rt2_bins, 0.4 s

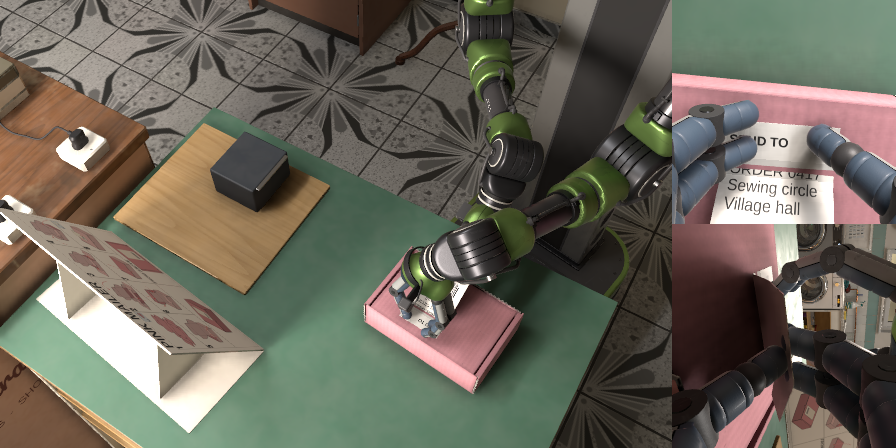R 531 52 907, 95 10 -29, 28 3 96, 0, tips 0 -6 145, 12 7 146, -12 7 146. L 621 63 889, 20 8 -98, 10 -99 -6, 28, tips 0 22 145, 12 -23 147, -12 -23 147. Base. Camera 1075 354 1989, -38 -40 -83, -68 73 -4

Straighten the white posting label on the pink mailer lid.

0 129 128 127 128 128 128 255 128 128 128 128 128 128 128 128 128 128 128 128 128 128 128 186 128 130 128 128 128 128 128 128 128 128 128 128
